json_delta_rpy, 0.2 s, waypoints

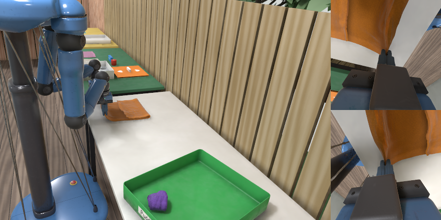R 280 9 838, 5 6 -100, 98 -20 4, 5. L 308 240 838, 7 1 -100, -100 2 -7, 5. Base. Camera -138 -1388 1557, 46 78 -43, 87 -48 7

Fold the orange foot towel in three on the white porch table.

{"right": {"position": {"x": 27.2, "y": -4.7, "z": 29.6}, "rotation": {"roll": 3.0, "pitch": -3.7, "yaw": 0.9}, "grip": 0.01}, "left": {"position": {"x": 26.5, "y": -4.4, "z": 29.3}, "rotation": {"roll": 0.3, "pitch": -4.8, "yaw": -1.1}, "grip": 0.00}}
